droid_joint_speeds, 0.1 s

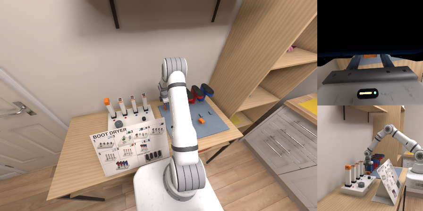R joints 10 50 94 -13 36 95, 630 -134 65, -1 -14 -99, -100 8 0, 60. Torso joints 581. Base. Head -17 47. Camera -1 127 792, 65 -20 -73, -29 -96 0

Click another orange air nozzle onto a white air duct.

[-0.02, 0.15, -0.04, -0.11, -0.09, 0.12, 0.46, 0.000, 0.000, 0.000, 0.00, 0.00, 0.00]
